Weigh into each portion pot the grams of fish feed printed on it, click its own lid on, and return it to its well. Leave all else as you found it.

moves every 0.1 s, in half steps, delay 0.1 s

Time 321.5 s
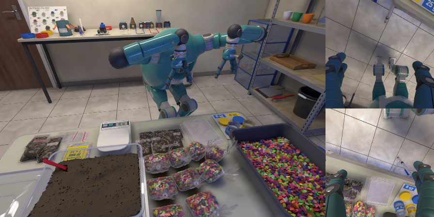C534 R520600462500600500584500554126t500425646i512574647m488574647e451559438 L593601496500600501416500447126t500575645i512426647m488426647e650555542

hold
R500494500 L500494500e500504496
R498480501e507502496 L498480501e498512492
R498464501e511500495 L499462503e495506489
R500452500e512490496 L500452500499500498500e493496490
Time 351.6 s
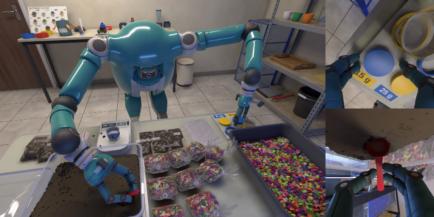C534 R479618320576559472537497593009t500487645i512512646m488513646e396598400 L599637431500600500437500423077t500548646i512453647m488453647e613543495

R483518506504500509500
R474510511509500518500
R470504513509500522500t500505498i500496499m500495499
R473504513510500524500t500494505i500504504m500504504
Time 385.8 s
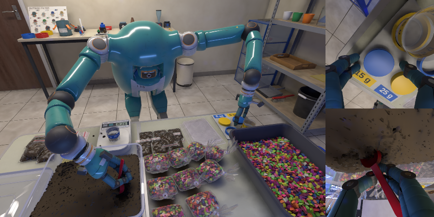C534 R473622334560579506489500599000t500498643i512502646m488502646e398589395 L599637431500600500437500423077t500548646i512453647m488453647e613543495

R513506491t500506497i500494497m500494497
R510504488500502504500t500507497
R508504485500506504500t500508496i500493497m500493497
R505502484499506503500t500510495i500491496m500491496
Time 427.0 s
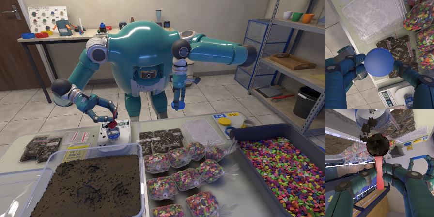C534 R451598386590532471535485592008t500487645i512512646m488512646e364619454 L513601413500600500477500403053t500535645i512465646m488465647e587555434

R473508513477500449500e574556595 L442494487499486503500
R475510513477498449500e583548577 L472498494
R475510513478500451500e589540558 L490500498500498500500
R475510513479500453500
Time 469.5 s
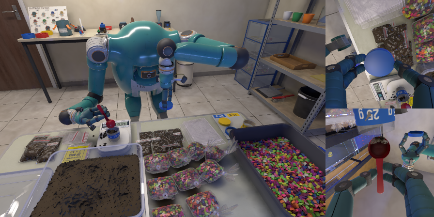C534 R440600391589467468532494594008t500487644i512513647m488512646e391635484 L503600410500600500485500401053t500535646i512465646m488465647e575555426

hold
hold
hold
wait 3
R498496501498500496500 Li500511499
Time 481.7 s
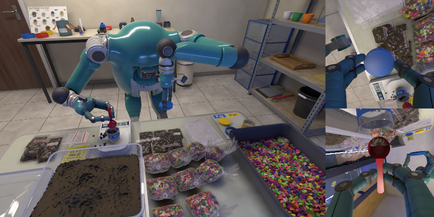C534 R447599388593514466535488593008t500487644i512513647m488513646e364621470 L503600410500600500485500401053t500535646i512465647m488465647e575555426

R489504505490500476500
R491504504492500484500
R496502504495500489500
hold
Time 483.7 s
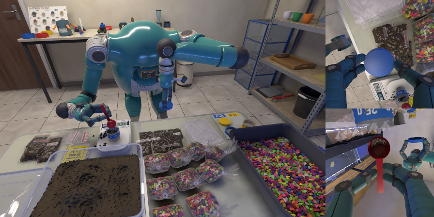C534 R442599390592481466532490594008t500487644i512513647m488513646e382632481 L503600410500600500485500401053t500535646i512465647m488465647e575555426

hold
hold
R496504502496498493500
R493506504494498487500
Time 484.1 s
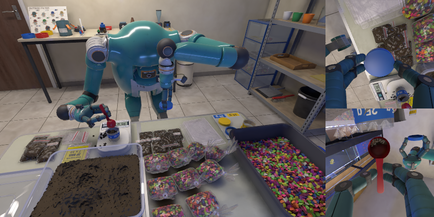C534 R442599390592477467532491594008t500487644i512513647m488513646e384633482 L503600410500600500485500401053t500535646i512465647m488465647e575555426

R494504501496500488500
hold
hold
hold
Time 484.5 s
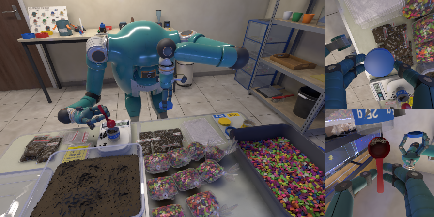C534 R441600390590471468531491595008t500487644i512513647m488513646e388634483 L503600410500600500485500401053t500535646i512465647m488465647e575555426

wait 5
R498502501497500495500
R495502503495500489500
R495502503494500487500
R495500503494500487500e534512501
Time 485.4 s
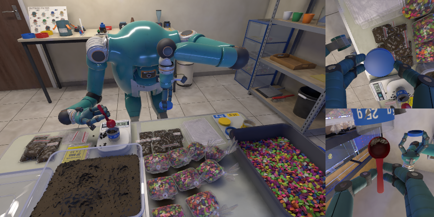C534 R440600390589467469531492595008t500487644i512513647m488513646e390635483 L503600410500600500485500401053t500535646i512465647m488465647e575555426

hold
hold
R500498500500500500500
hold
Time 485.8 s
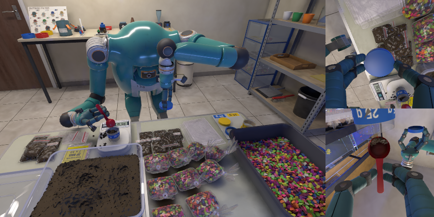C534 R440600391587461469530493595008t500487644i512513647m488513646e394636483 L503600410500600500485500401053t500535646i512465647m488465647e575555426

hold
R498494501499500494500e517504498
R495486503496500488500e531508496
R495482503494500487500e535510494
R495484503495500489500e532508493
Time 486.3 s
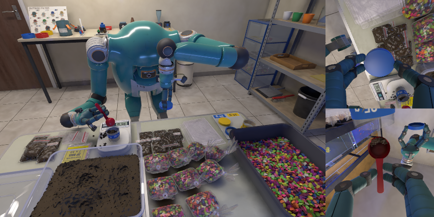C534 R439598391585457470530493595008t500487644i512513647m488513646e398637483 L503600410500600500485500401053t500535646i512465647m488465647e575555426

R496490502496500493500
hold
hold
hold
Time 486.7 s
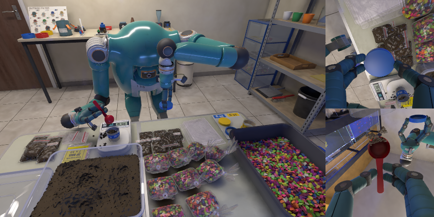C534 R438596392583452471530494595008t500487644i512513647m488513646e402638482 L503600410500600500485500401053t500535646i512465647m488465647e575555426

hold
hold
hold
hold
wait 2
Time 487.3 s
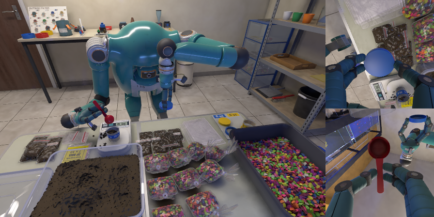C534 R438596392583452471530494595008t500487644i512513647m488513646e402638482 L503600410500600500485500401053t500535646i512465647m488465647e575555426

R504498494504500509500
R507494487510500520500
R513490476515500535500
R518486464519500547500 L497500499
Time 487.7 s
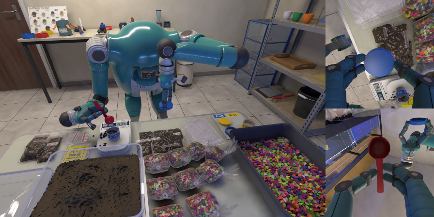C534 R439595390586458470530493595008t500487644i512513647m488513646e398638481 L503600410500600500485500401053t500535646i512465647m488465647e575555426

R523482448522500554500 L487500496500504500500
R529478429524500557500 L471502487500508500500
R534474411523502555500 L447502479500514500500
R536476397521502552500 L426504472500520500500
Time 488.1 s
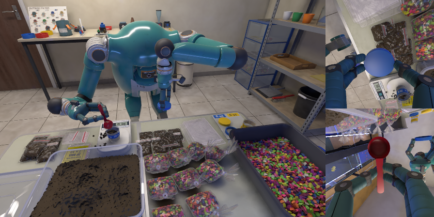C534 R444593380594499467532490594008t500487644i512513647m488513646e377630464 L500600409500600500483500402053t500535646i512465647m488465647e572555424

R535488391519502547500 L414506467500522500500
R537506390513500538500 L409506465500524500500
R540528388506498530500 L407504466500526500500
R543542389501498524500e555466405 L407504466498524501500
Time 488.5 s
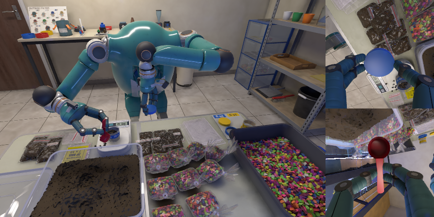C534 R452592357588535469536490593008t500487644i512513647m488513646e368611431 L482601403500600501467501406053t500535646i512465647m488465647e554555417

R542548392498496519500e567478419 L409504465498524501500
R540548402497496517500 L409506465499524503500
R530538427498498514500 L415512469499520503500
R523530453500498509500 L423518471498516501500
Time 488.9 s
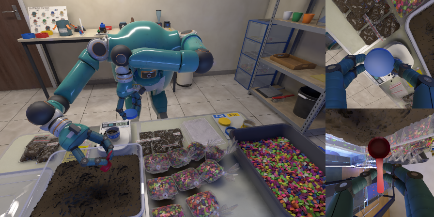C534 R461601334582549471535496594008t500487644i512513647m488513646e380604412 L462602396500600501450501413053t500535646i512465647m488465647e534554414

R513544478 L436524476498510501500
R502560495 L450530480
R492560506 L464526487
R483548511 L478518491
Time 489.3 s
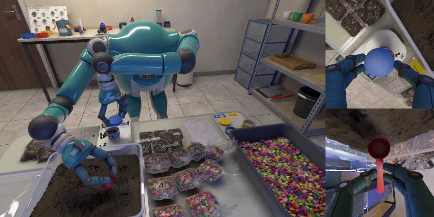C534 R463610328581552472534498594008t500487644i512513647m488513646e385604409 L448608390500600501444501417053t500535646i512465647m488465647e518555415

R482534509498500501500 L489508496
R486528507 L497504499
R489522505
R489518505
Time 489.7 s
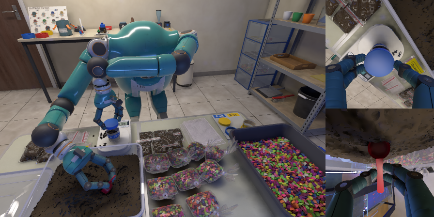C534 R460618329580552471535498594008t500487644i512513647m488513646e384608413 L445610389500600500444500417053t500535646i512465647m488465647e515556416

R486512507503500505500
R479506508505500511500 Lt500486497i500510498
R476502510506500513500
R476502510506500513500
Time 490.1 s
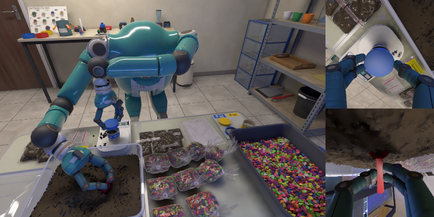C534 R457621331579555472535498594008t500487644i512513647m488513646e381608414 L445610389500600500444500417053t500535646i512465647m488465647e515556416

R477504512507500514500
R479500508505500515500
R489494505509498522500
R500484500514500529500
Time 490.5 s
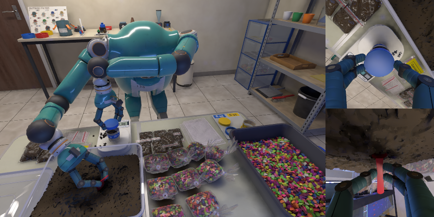C534 R452622333572564475535497594008t500487644i512513647m488513646e378604414 L445610389500600500444500417053t500535646i512465647m488465647e515556416

R507472496517500534500
R511464495517500538500
R516454492517500538500
R520450490517500538500
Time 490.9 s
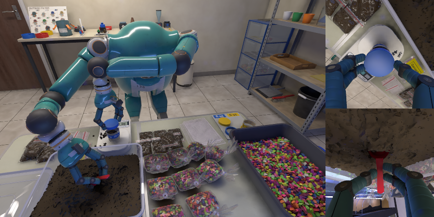C534 R452617333554582483535495593008t500487644i512513647m488513646e382593404 L445610389500600500444500417053t500535646i512465647m488465647e515556416

R524452490515500535500
R522458491513500530500
R513468496509500518500
R504478500
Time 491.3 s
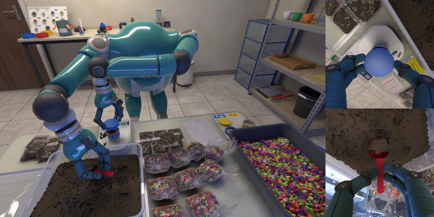C534 R456607331531595493537495593008t500487644i512513647m488513646e395580392 L445610389500600500444500417053t500535646i512465647m488465647e515556416

hold
hold
hold
hold
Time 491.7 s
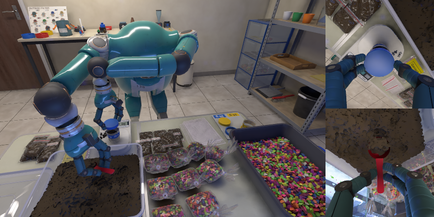C534 R456605331529596495537494593008t500487644i512513647m488513646e398577391 L445610389500600500444500417053t500535646i512465647m488465647e515556416

hold
hold
L496502500497500495500
L494506501493500490500
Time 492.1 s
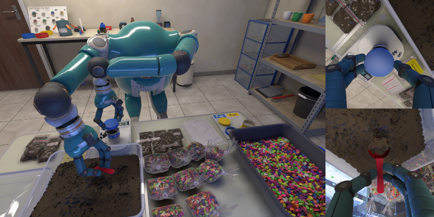C534 R456605331529596495537494593008t500487644i512513647m488513646e398577391 L445610389500600500444500417053t500535646i512465647m488465647e515556416

L491512504491500487500
L491516504490500485500
L493518504490500485500
L495516503492500488500
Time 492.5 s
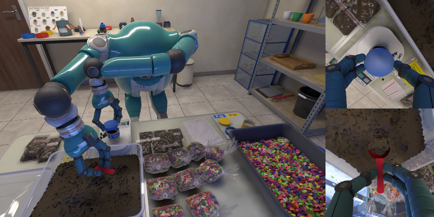C534 R456605331529596495537494593008t500487644i512513647m488513646e398577391 L444612390509599494444500417053t500535646i512465647m488465647e510555417

L499514503495500494500
L502510499
L505506497
L508502494
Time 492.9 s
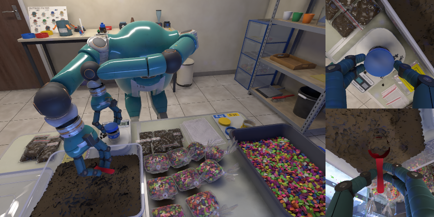C534 R456605331529596495537494593008t500487644i512513647m488513646e398577391 L443615390514598490444500417053t500535646i512465647m488465647e507556418

L508500494504500503500
L505502497505500506500
L504504498508500512500
L505504497510500515500
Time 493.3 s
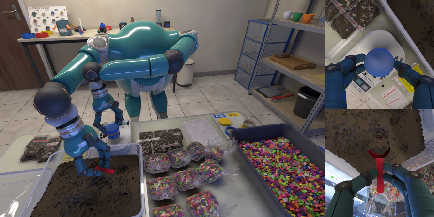C534 R456605331529596495537494593008t500487644i512513647m488513646e398577391 L445616389512599492444500417053t500535646i512465647m488465647e509556417

L504504496511500517500
L504506498509500513500
L502506499506500508500
L498504501
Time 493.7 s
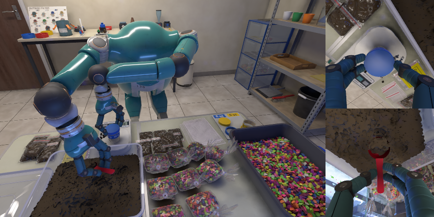C534 R456605331529596495537494593008t500487644i512513647m488513646e398578391 L445617389501600499444500417053t500535646i512465647m488465647e514559416

hold
L500502500
hold
hold
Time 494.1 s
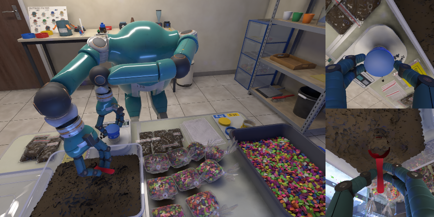C534 R456605331529596495537494593008t500487644i512513647m488513646e397578391 L445617389500600500444500417053t500535646i512465647m488465647e515560416

Lt500489498i500508499m500509499
Lt500496500i500503500m500503500
Lt500501500i500499500m500499500
Lt500502500i500498500m500498500
Lt500503500i500497500m500497500
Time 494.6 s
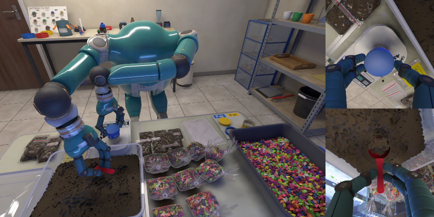C534 R456605331529596495537494593008t500487644i512513647m488513646e398577391 L445617389500600500444500417055t500537646i512464647m488464647e515560416

hold
hold
hold
hold
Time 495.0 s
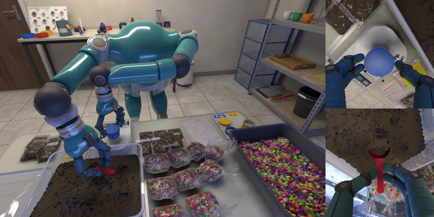C534 R456605331529596495537494593008t500487644i512513647m488513646e398577391 L445617389500600500444500417060t500539646i512462647m488461647e515560416

L500496500
L500490500
L500482500
L500478500
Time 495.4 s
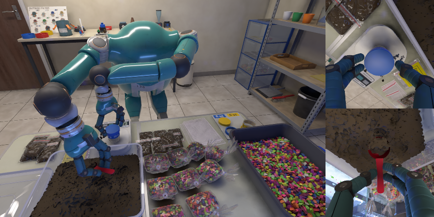C534 R456605331529596495537494593008t500487644i512513647m488513646e398578391 L445616389500600500444500417060t500539646i512462647m488461647e515560416

L500480500
L500486500
L500492500
hold
